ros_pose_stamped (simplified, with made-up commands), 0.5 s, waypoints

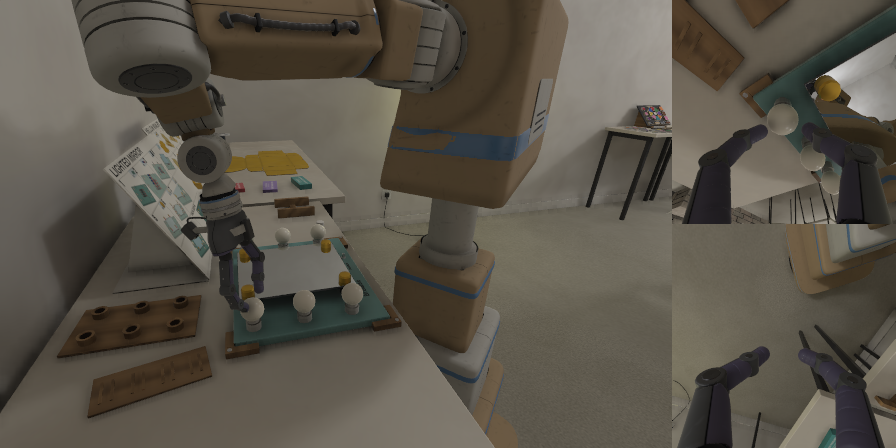R 241 -379 172, 0 0 -100, 33 95 0, 31, tips 0 -24 146, 0 24 147. L 208 408 84, -19 -7 -98, 35 -94 0, 37, tips 0 28 146, 0 -26 146. Base. Camera -188 734 425, 52 -76 -39, -82 -57 1
right_pose: {position: {x: 0.2408, y: -0.3792, z: 0.1720}, orientation: {x: 0.165, y: 0.986, z: -0.002, w: 0.002}}
right_gripper: {position: 0.0312}
right_thumb: {thumb_x: 0.0000, thumb_y: -0.0241, thumb_z: 0.1460}
right_index: {index_x: 0.0000, index_y: 0.0237, index_z: 0.1467}
left_pose: {position: {x: 0.2075, y: 0.4077, z: 0.0837}, orientation: {x: 0.979, y: 0.177, z: -0.102, w: 0.019}}
left_gripper: {position: 0.0371}
left_thumb: {thumb_x: 0.0000, thumb_y: 0.0279, thumb_z: 0.1458}
left_index: {index_x: 0.0000, index_y: -0.0258, index_z: 0.1463}
base: {forward: 0.0000, left: 0.0000, turn_left: 0.000}

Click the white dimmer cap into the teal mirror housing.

right_pose: {position: {x: 0.2411, y: -0.3793, z: 0.1718}, orientation: {x: 0.165, y: 0.986, z: -0.002, w: 0.002}}
right_thumb: {thumb_x: 0.0000, thumb_y: -0.0236, thumb_z: 0.1461}
right_index: {index_x: 0.0000, index_y: 0.0241, index_z: 0.1465}
left_pose: {position: {x: 0.2412, y: 0.3296, z: 0.1077}, orientation: {x: 0.946, y: 0.305, z: -0.101, w: 0.033}}
left_gripper: {position: 0.0476}
left_thumb: {thumb_x: 0.0000, thumb_y: 0.0324, thumb_z: 0.1457}
left_index: {index_x: 0.0000, index_y: -0.0318, index_z: 0.1462}
base: {forward: -0.0001, left: -0.0001, turn_left: 0.000}
